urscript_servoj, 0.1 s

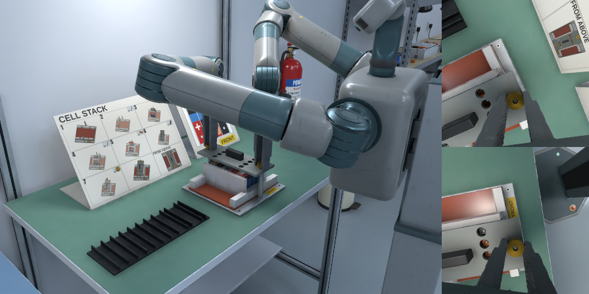R joints 118 1 -103 126 -73 64 56, 341 72 981, 0 1 -100, -88 47 1, 27. L joints 105 21 -101 105 -78 81 -34, 553 37 981, 0 -1 -100, 90 -43 0, 27. Torso joints 667. Base. Camera -142 1063 1510, 49 -77 -40, -84 -54 1
servoj([2.0662, 0.0203, -1.8047, 2.2052, -1.2755, 1.1101, 0.9808]) # right
rq_move(201) # right
servoj([1.8406, 0.3672, -1.7624, 1.8347, -1.3531, 1.4132, -0.5911]) # left
rq_move(201) # left
set_torso([0.667])
set_base([0.000, 0.000, 0.0000])

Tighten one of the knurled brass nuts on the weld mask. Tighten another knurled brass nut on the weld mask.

servoj([2.1511, -0.0063, -1.8738, 2.1998, -1.2168, 1.0190, 1.5812]) # right
rq_move(255) # right
servoj([1.8117, 0.3765, -1.7210, 1.8380, -1.3775, 1.4529, -1.1773]) # left
rq_move(255) # left
set_torso([0.666])
set_base([0.000, 0.000, -0.0004])
